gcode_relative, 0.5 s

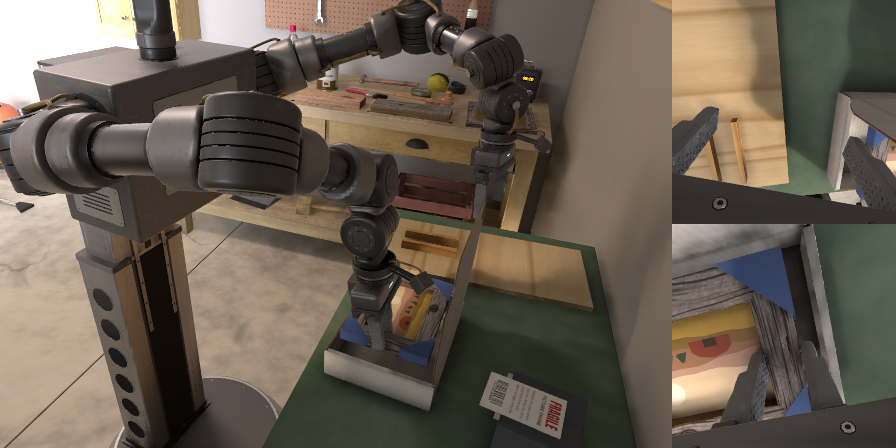R 533 -54 949, 17 3 -98, 5 -100 -3, 30. L 619 294 1066, 9 -8 -99, -13 -99 7, 110. Base. Camera 726 -652 1525, -38 78 -50, 89 45 4

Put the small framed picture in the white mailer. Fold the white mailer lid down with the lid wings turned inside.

T1 G91 G1 X-0.2 Y-0.4 Z-0.2 A0.0 B0.0 C0.0 S0.0
T2 G91 G1 X21.2 Y-70.5 Z31.7 A-2.4 B0.0 C14.8 S110.0
